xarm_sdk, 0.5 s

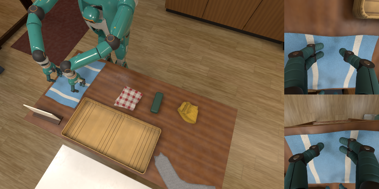R 597 -85 845, 3 1 -100, -100 0 -3, 36, tips 0 -27 146, 12 26 147, -12 26 147. L 597 113 846, 5 1 -100, 100 0 5, 36, tips 0 27 146, 12 -26 147, -12 -26 147. Base. Camera 923 744 1878, -40 -18 -90, -42 91 0
right.set_servo_cartesian([596.6, -84.6, 845.4, -178.5, 0.3, -90.3])
right.set_gripper_position(240)
right.move_thumb(0.0, -26.9, 145.8)
right.move_index(11.5, 25.8, 146.9)
right.move_middle(-11.5, 25.9, 146.7)
left.set_servo_cartesian([596.8, 113.3, 845.9, 177.4, -0.7, 90.0])
left.set_gripper_position(242)
left.move_thumb(0.0, 26.8, 145.5)
left.move_index(11.5, -26.1, 146.5)
left.move_middle(-11.5, -26.2, 147.0)
base.move(0.0, 0.0, 0.0)

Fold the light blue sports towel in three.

right.set_servo_cartesian([603.2, -79.1, 820.2, -180.2, 0.4, -90.1])
right.set_gripper_position(237)
right.move_thumb(0.0, -26.3, 145.8)
right.move_index(11.5, 25.3, 146.8)
right.move_middle(-11.5, 26.0, 146.7)
left.set_servo_cartesian([599.6, 114.3, 820.9, 179.6, -0.7, 89.9])
left.set_gripper_position(240)
left.move_index(11.5, -26.3, 146.5)
left.move_middle(-11.5, -26.3, 146.9)
base.move(-0.1, 0.0, 0.0)
